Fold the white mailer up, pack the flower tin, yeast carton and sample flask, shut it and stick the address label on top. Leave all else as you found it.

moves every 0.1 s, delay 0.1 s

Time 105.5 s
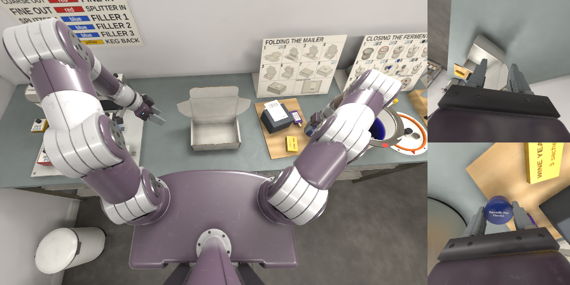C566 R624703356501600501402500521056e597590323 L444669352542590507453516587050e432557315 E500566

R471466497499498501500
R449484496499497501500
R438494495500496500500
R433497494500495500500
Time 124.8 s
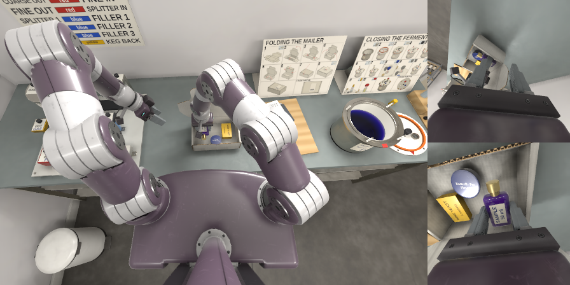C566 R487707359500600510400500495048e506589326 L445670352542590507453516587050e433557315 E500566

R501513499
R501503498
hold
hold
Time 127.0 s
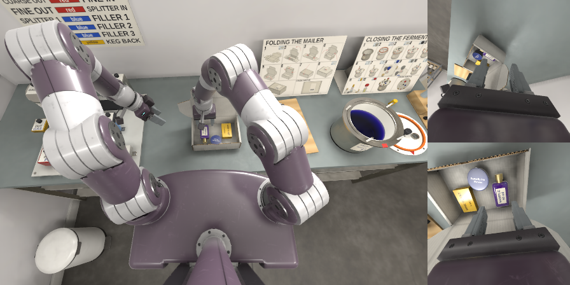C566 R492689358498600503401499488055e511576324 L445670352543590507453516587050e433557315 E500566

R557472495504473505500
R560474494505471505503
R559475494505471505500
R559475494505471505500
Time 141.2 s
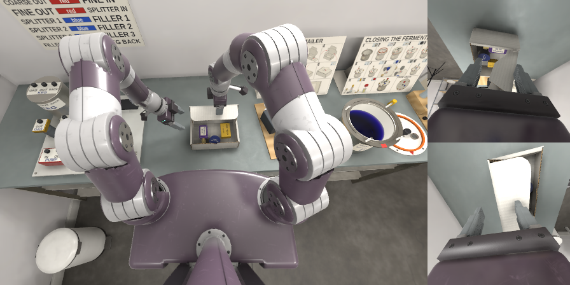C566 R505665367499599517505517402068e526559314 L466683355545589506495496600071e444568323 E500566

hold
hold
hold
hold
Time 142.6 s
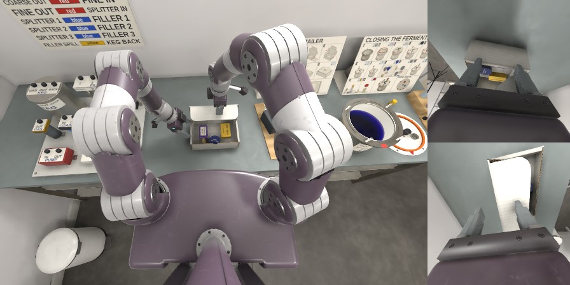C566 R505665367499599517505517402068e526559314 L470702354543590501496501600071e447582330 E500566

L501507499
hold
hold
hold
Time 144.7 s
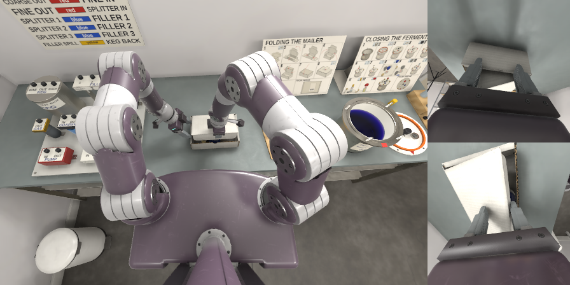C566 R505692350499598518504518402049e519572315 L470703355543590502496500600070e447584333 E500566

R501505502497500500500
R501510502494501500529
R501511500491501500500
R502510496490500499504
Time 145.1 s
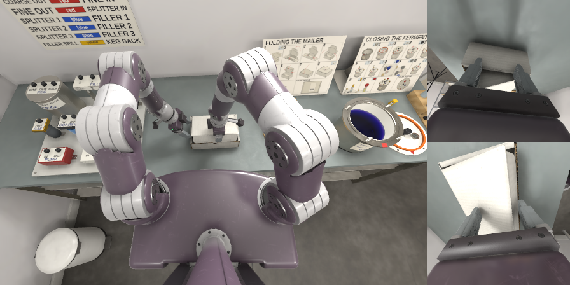C566 R505694350500599513504513401090e518573320 L470703355543590502496500600070e447584333 E500566

R502509495490500499500
R501508496490500500500
R501508497492500500500
R500509498495500500500
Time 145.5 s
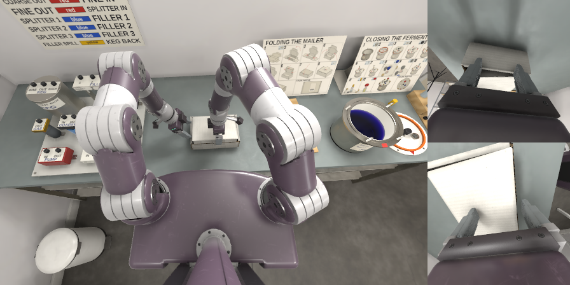C566 R505698348500600498504498400094e518576326 L470703355543590502496500600070e447584333 E500566

R501506498497500500500
hold
hold
R503483501 L494489498
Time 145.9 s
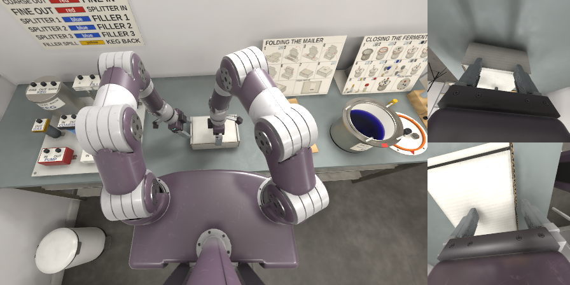C566 R505700348500600494504494400094e517579327 L470703355543590502496500600070e447584332 E500566

R506466505500500500484 L487473498500499501494
R516464519504501501500 L480462498498493500500
R526472532508501503468 L475460497495485499491
R532477540510500503500 L473461498493481499500
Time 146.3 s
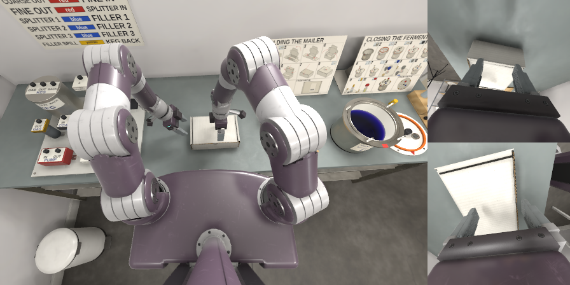C566 R509689352499600497504497400094e522570324 L465693354543590503491501600064e444575328 E500566

R535479544510500503460 L472461499492480499493
R535479544510500503460 L471461499492480499500
R532480541510501503485 L472463498492481499500
R520486525507501502500 L483477497495489500500
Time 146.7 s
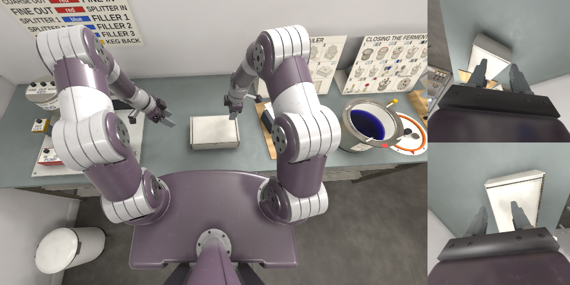C566 R523680370494599511504511401052e535566325 L452676354543590506462512592050e436561320 E500566

R508494508503500500500 L495492498498497500500
hold
hold
hold
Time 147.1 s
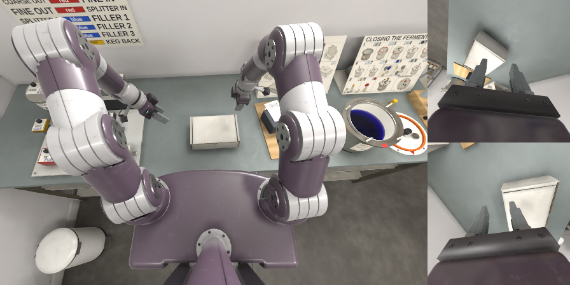C566 R528676377492598517503517401046e539565326 L448670354543590507453516587050e435557317 E500566

hold
hold
L501499498
hold
hold
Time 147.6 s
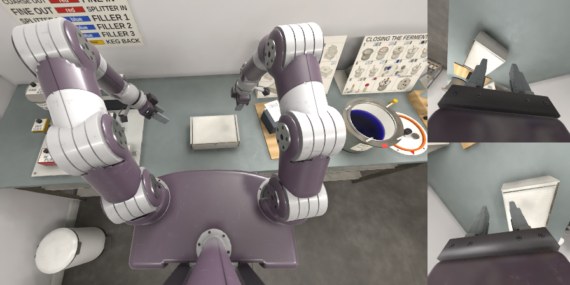C566 R528676377493598517503517402046e539565326 L448670354543590507453516587050e435557317 E500566

L500499499
R500499502502501501500
R497499510504504503500
R495498521507509505500
R495496533512514506500
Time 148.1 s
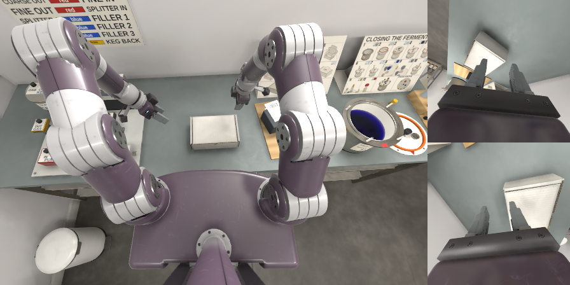C566 R527676379491598520500520402046e539565326 L448670354543590507453516587050e435557317 E500566

R497492543516518508500e500506508 Le500501500
R502489551519523509500e500509509
R513485557522529508500e500507504 Le499499503
R525482557523533507500
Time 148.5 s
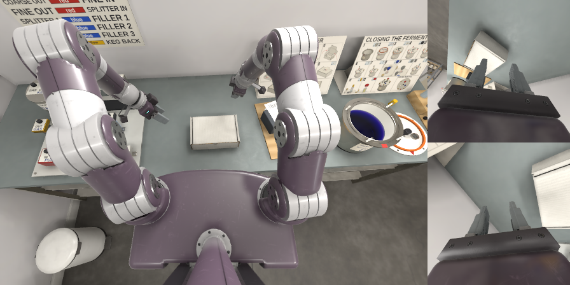C566 R526674398489590543471539413046e539569329 L448670354543590507453516587050e435558316 E500566

R539480552523537505500
R553481541522542503500e500518510
R563485524518545500500e499519509
R567491504514547499500e500519510
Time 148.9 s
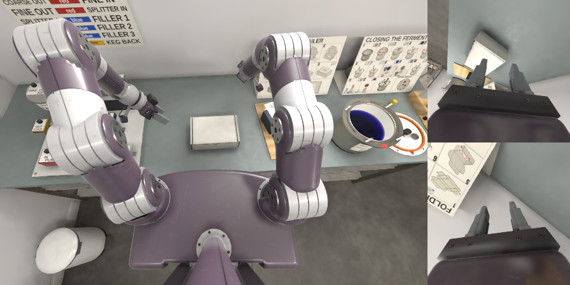C566 R542667420515570569429557458046e540575333 L448670354543590507453516587050e435558317 E500566

R566494487510548498500e500519509
R562491476508549498500e501520508 Le499500503
R555482472509551499500
R542478468507550500500
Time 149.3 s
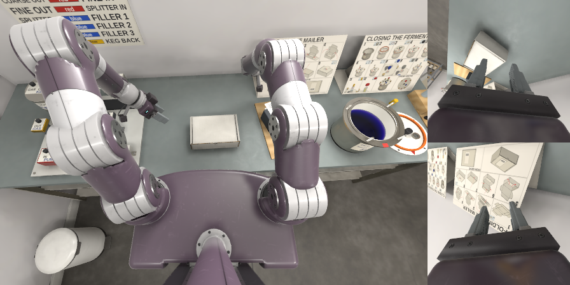C566 R571662417561560552423559523046e540581336 L448669354543590507453516587050e435557317 E500566

R525484464503545502500
R510489463501539505500
R499494467499532507500
R494496473497524507500
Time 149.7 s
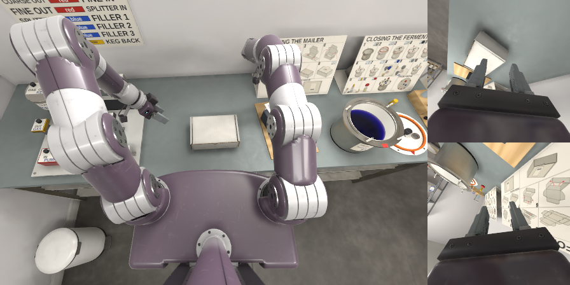C566 R582656403579561506453554570046e542586339 L448670354543590507453516587050e434557317 E500566

R493497480497517506500
R495499487498510504500
R498499493499505501500
hold
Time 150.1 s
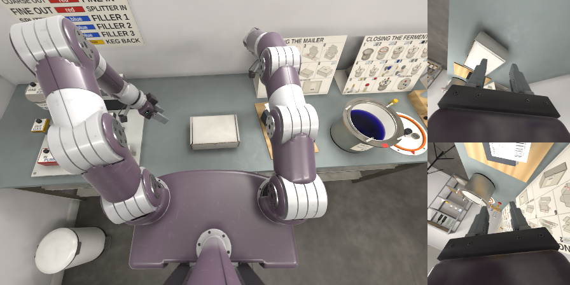C566 R579655394572568484468552579046e542588341 L448670354543590507453516587050e434557317 E500566

hold
hold
R500502499e500509499 L501502499
R500509499e500516499 L501509499
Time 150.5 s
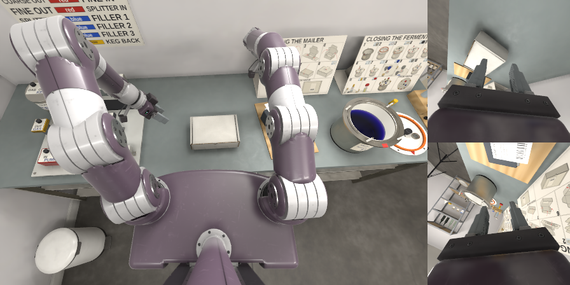C566 R579655394572568483469553579046e542589341 L448670354543590507453516587050e434557317 E500566

R501517499e500521500 L500517499
R501522499e500525501 L500522499e498521504
R500527498e500530501 L500527499e499526504
R500528499e500530501 L501529499e499528504
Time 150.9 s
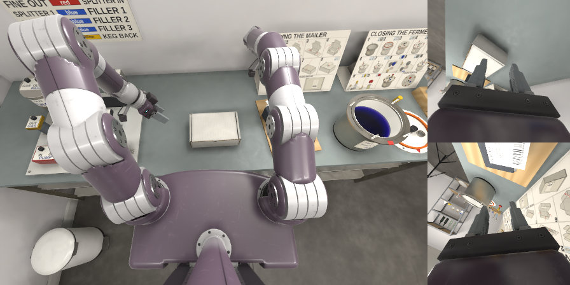C566 R579655394572568483469553579046e542589341 L448669354543590507453516587050e434556317 E500566

R501526499e500527501 L501526499e499525503
R501522498e500523501 L500522498e500522501
R500518498e500521500 L500517499e501520499
R500512499e500517499 L500511499e502515497
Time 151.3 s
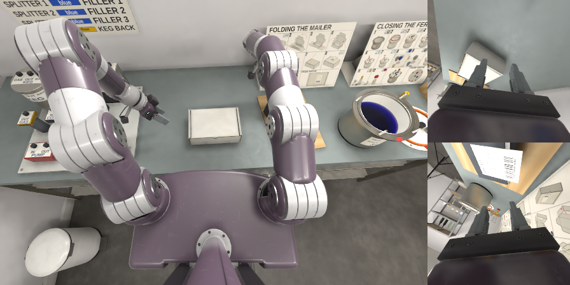C566 R579657394572567482469553579046e542591341 L448672354543590506453516587050e434558318 E500566

hold
hold
hold
hold
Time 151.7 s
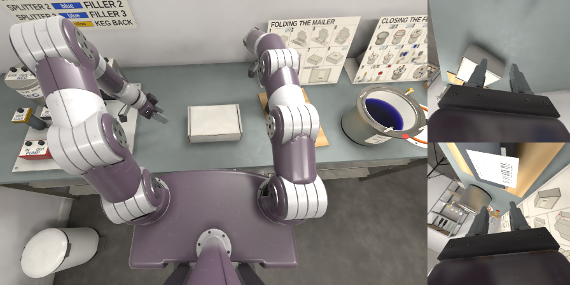C566 R579655394572568483469553579046e542590341 L448670354543590507453516587050e434557317 E500566

hold
R498515499 L501500499
R497530499500500501500
R497535498
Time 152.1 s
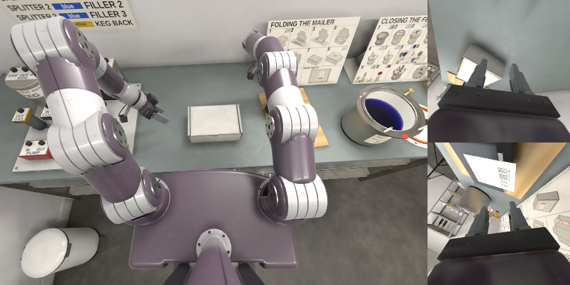C566 R579660394572568482469553579046e542592342 L448670354543590507453516587050e434557317 E500566

R498532497
R500525493
R502519490
R504509489
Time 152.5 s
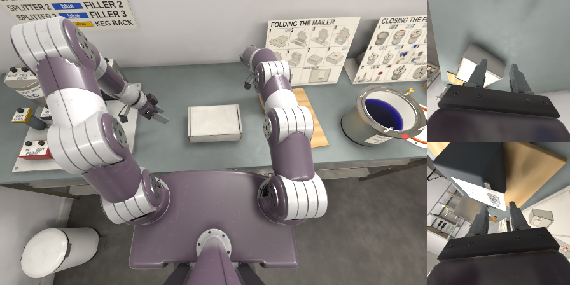C566 R578673392571568482469553579046e542601342 L448670354543590507453516587050e434557317 E500566

R504500491
R502493493
R501488496
R501486497
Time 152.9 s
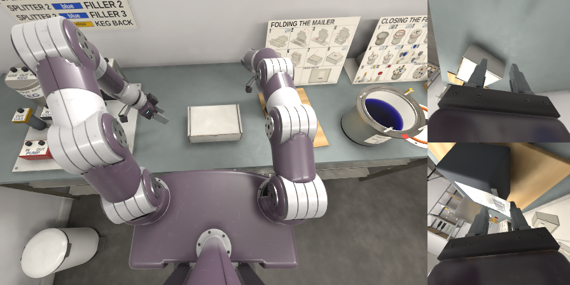C566 R579673389571568483469553579046e542598342 L448670354543590506453516587050e434557317 E500566

R502487497
R501491497
hold
hold
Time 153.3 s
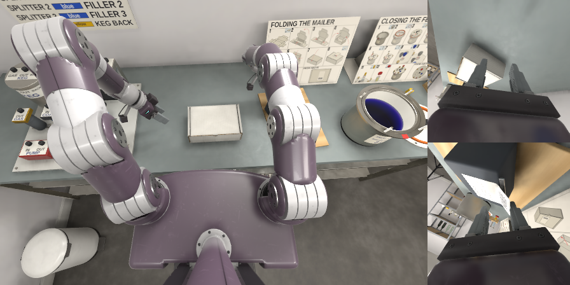C566 R580669389571568483469553579046e543593341 L448670354543590507453516587050e434557317 E500566

R501499499500500500477
hold
R501499499
hold
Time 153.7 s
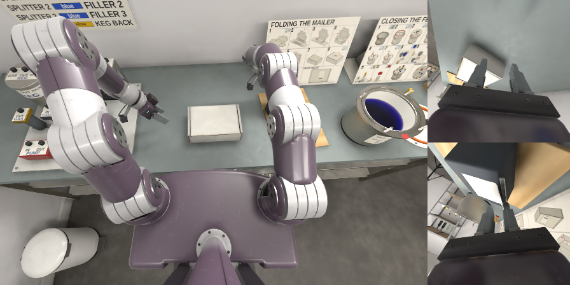C566 R580668389571568483469553579023e543593341 L448670354543590507453516587050e435557317 E500566

R500499499
R500499499500500500477
hold
hold
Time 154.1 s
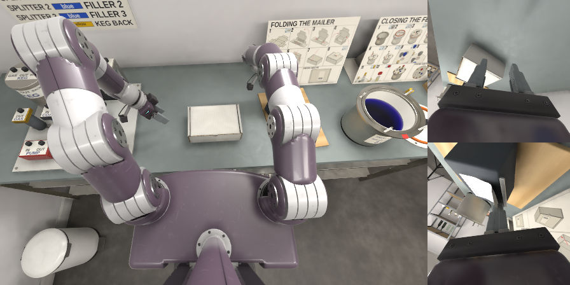C566 R580668389571568482469553579000e543593341 L448670354543590507453516587050e434557317 E500566

hold
hold
hold
hold
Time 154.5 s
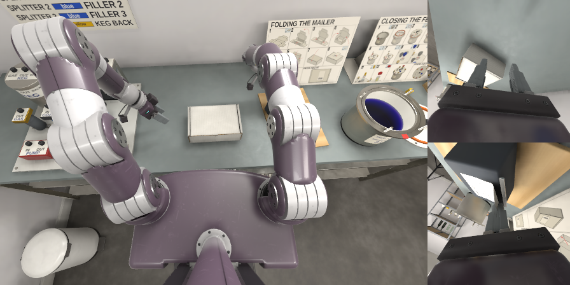C566 R580668389571568483469553579000e543593341 L448670354543590507453516587050e434557317 E500566

hold
R500499499
hold
hold
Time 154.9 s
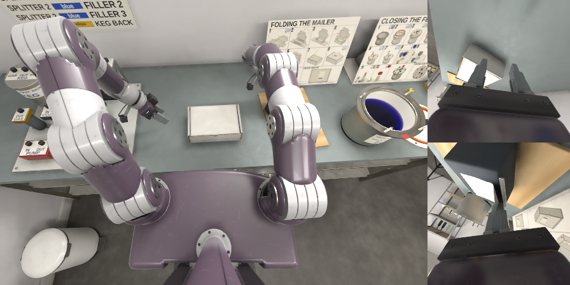C566 R580668389571568483469553579000e543593341 L448670354543590507453516587050e434557317 E500566

R500499499
hold
R500496498
R502483495503500501500
R504468490507500503500
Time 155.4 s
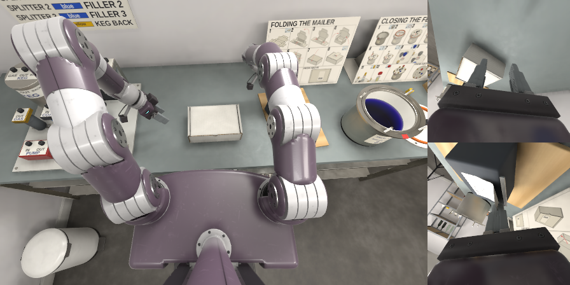C566 R580667388571568483469552579000e542592340 L448670354543590506453516587050e434557317 E500566

R504461488509500504500
R504460488508500504500
R505460489508501503500
R505463490508501503500
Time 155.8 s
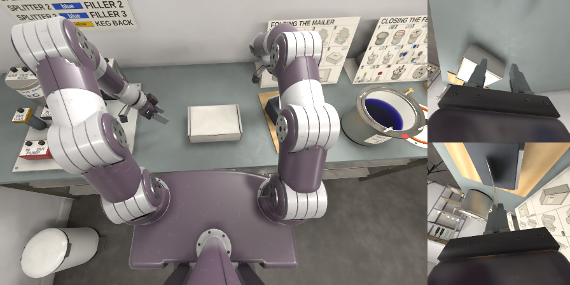C566 R581651384568573493466540585000e545573333 L448670354543590506453516587050e434557317 E500566

R503477493
hold
hold
hold
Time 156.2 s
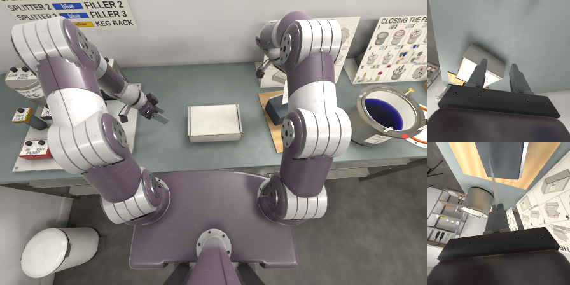C566 R582643382566575496466535587000e546563326 L448670354543590507453516587050e434557317 E500566

R499499508501494500500
R498498517503486500500
R495497522503482500500
R492497525503479500500
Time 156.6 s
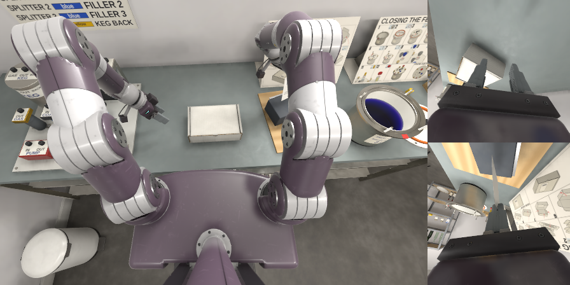C566 R582643387566575507454533583000e546563326 L448670354543590507453516587050e434557317 E500566

R489498528504476499500
R485497528504474499500
R479496528503472499500
R474496528502470499500
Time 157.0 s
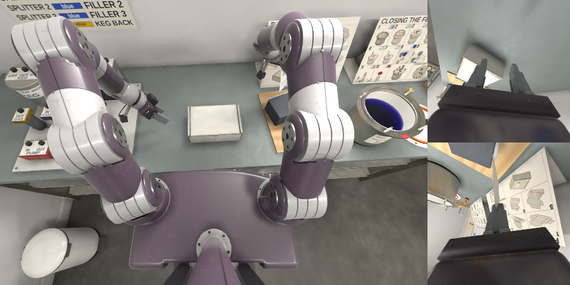C566 R576642400560573533428530563000e545561324 L448670354543590506453516587050e434557317 E500566

R468497525501467499500
R463497522501466499500
R458498517501465500500
R455499511500465500500
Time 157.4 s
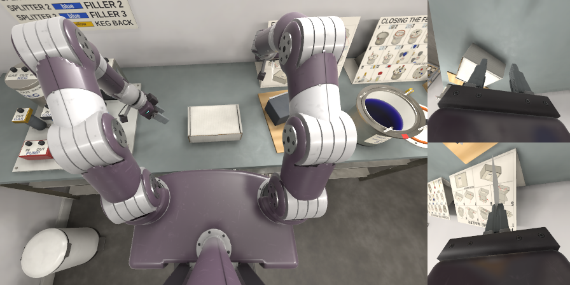C566 R561641411538571559408532522000e544559321 L448670354543590506453516587050e434557317 E500566

R451500504499464499500
R448501498499463499500
R448502490498463499500
R449503483498463500500
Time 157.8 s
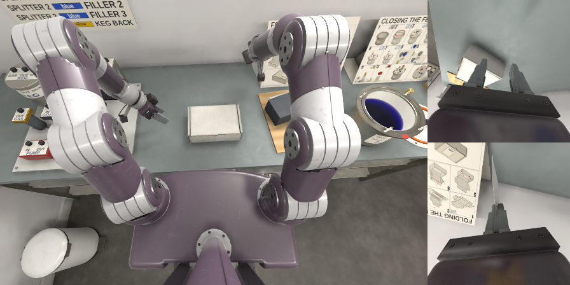C566 R539641413505572570411534471000e543557319 L448670354543590506453516587050e435557317 E500566

R450503476497464500500e499494496 Le500501500
R453504469496465500500
R457505464496466501500
R461505460496468501500
